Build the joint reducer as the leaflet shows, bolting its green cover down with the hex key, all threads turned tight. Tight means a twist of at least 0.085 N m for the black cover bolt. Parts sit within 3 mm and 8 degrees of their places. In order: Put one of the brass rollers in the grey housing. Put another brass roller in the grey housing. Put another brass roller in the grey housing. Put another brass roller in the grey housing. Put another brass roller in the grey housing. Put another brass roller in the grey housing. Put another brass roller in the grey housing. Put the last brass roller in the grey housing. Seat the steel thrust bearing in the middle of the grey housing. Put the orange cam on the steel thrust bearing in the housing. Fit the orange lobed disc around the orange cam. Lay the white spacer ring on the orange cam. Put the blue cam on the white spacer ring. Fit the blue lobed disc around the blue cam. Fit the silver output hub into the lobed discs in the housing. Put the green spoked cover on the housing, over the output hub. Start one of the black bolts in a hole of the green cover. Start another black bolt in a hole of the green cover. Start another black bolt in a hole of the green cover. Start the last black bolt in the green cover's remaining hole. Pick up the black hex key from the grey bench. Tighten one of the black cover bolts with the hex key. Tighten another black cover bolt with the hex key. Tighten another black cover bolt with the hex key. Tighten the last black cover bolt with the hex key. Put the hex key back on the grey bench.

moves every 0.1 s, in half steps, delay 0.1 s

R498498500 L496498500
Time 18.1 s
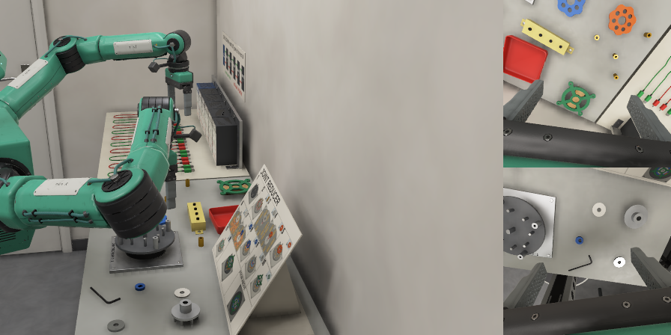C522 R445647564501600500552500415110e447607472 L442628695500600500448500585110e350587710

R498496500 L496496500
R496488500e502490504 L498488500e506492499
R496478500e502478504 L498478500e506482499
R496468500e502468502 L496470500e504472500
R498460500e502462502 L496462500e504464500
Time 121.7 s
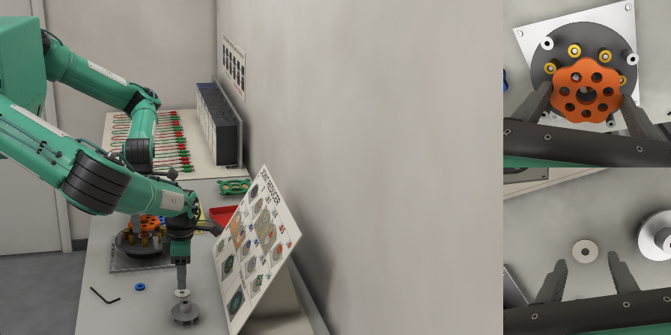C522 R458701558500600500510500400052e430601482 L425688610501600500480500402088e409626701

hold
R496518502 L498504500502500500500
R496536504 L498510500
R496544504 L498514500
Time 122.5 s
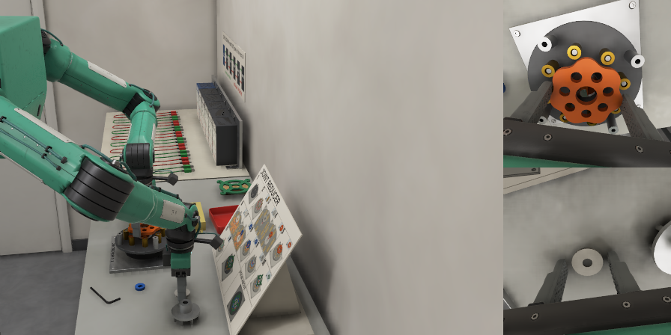C522 R457711559500600500510500400052e430606485 L425691610501600500480501402088e408627701

R498500500500500500460 L498508500
R498500500500500500490
R498500500500500500490 L498500500
R498500500500500500490
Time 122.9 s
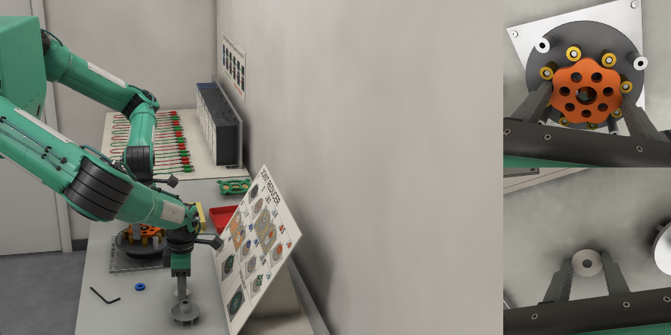C522 R458711559500600500510500400038e430606485 L425693610501600501480501402088e408627700

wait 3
L498504500
L498512500
L498516500
L498514500
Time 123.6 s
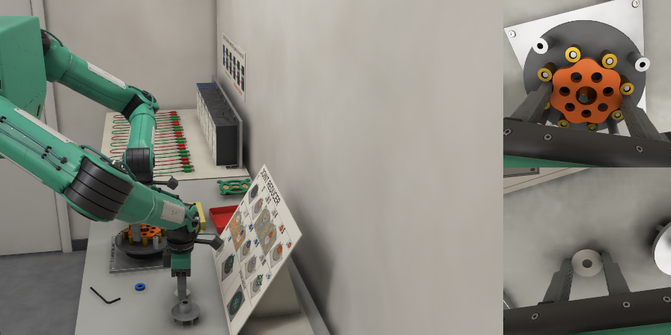C522 R458711559500600500510500400038e430606485 L425695610501600500480501402088e408628700

L498510500
L498508500
hold
hold
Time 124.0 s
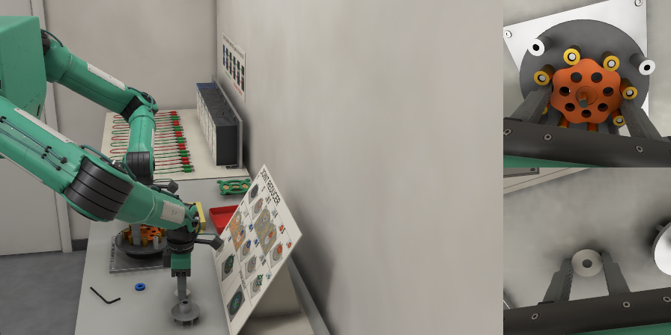C522 R458711559500600500510500400038e430606485 L425697610501600501480501402088e407629700

L498500500500500500510
L498500500500500500508
hold
hold
R498496500 L498494500
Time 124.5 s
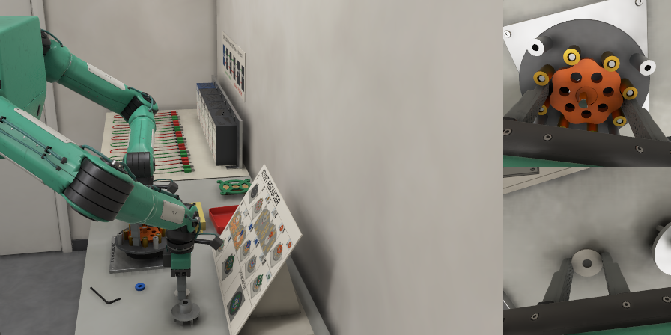C522 R458711559500600500510500400038e430606485 L425697610501600501480501402096e407629700

R496478500 L500474500
R494452505 L500454504
R486426522 L497450525
R474414541e517462506 L493458549500498502507
